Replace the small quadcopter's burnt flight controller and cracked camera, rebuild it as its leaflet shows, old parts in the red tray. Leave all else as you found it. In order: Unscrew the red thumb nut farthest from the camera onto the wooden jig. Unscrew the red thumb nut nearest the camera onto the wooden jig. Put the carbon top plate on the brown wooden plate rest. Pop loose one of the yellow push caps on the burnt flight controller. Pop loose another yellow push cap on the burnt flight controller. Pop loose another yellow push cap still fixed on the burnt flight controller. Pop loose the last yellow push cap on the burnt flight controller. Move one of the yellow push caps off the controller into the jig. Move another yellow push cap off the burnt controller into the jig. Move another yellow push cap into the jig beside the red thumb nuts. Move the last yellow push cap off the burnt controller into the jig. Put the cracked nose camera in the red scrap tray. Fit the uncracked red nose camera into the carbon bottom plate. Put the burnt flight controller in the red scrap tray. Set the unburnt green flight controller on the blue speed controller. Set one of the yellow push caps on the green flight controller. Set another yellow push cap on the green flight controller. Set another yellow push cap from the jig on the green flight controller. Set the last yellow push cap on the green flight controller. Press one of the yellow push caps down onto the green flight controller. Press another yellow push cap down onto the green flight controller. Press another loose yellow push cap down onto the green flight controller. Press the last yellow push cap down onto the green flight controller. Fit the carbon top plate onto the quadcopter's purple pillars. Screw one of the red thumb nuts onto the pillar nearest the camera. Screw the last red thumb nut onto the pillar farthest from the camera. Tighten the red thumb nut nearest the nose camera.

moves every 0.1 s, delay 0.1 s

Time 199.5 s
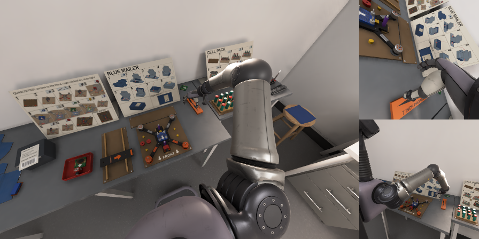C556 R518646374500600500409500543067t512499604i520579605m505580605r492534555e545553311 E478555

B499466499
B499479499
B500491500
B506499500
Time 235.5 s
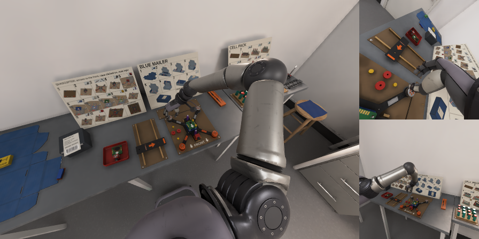C556 R490641345500600500402500482025t513521604i520558606m506558605r492534555e553552310 E478555

R500542500
R499543499
R499537499
R499530498
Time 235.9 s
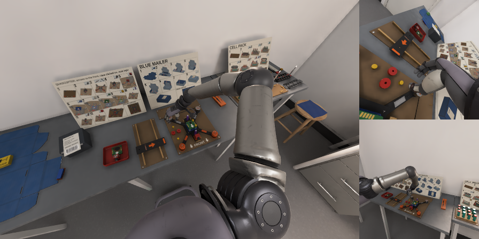C556 R490653345500600500402500482025t513521604i520558606m506558605r492534555e551560313 E478555

R500519499
hold
R500504499
hold
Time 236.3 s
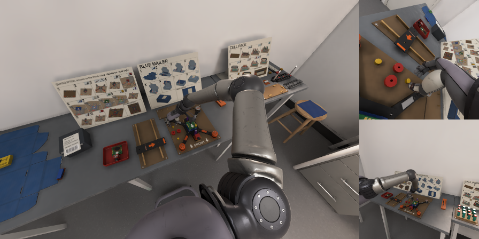C556 R490660345500600500402500482025t513521604i520558606m506558605r492534555e550566314 E478555

hold
hold
R499507499501499501500t500501500i500498500m500499500
R500515499i500499500
R500519499
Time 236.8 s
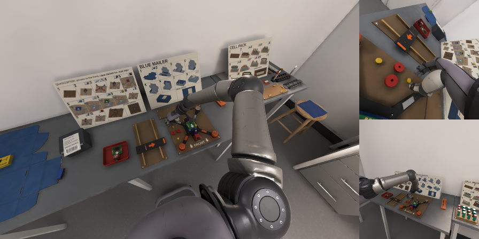C556 R490661345500600500402500482024t513521604i520558606m506558605r492534555e550566314 E478555

R500518499t500504500i500494500m500495500
R499513499t500504500i500493500m500495500
R499507498t500504500i500493499m500494499
Rt500504500m500494499
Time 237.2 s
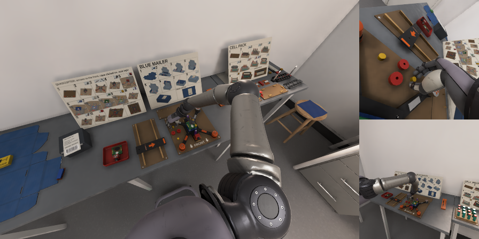C556 R490667345499600500402499482016t513524604i520552606m506554606r492534555e550571315 E478555

Rt500504500m500496500
Rt500504500
Rt500503499i499499500
Rt501509497i499496499m499497498r500500499
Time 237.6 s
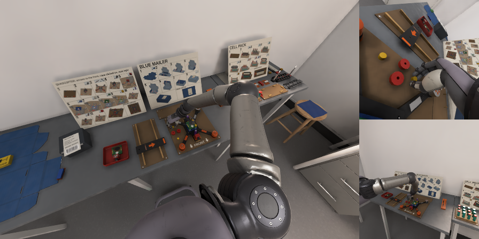C556 R490667345499600501402499482009t513527605i520549605m506549605r492534555e549571315 E478555

Rt501514495i499493498m499494497r500500497
Ri499493498
Rr500500498
Rr500500498
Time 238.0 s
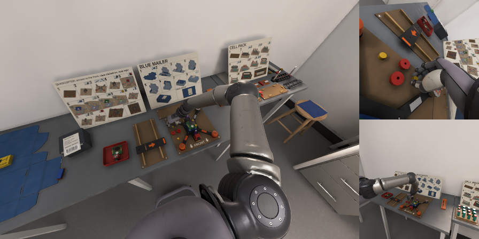C556 R490667345499600501402499482005t513530603i520547605m505548604r492534553e549571315 E478555

Rr500500498
Rr500500498
hold
Rr500500498
hold
R500499499
R500493499r500501499
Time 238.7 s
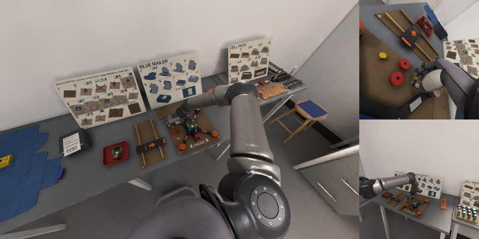C556 R490667345499600501402499482004t512530603i520547605m505548604r492534549e550572315 E478555

R500485499
R500472500
R504462500500502500500
R518459501500507500500t501510497r500501499
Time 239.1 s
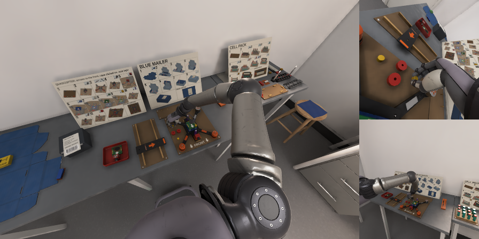C556 R490663345499600501402499482004t512530603i520547605m505548604r492535548e550569314 E478555

R534462503500512500500
R546473504500516500500
R550485505499517500500
R545494504499515500500i498493497r500501500
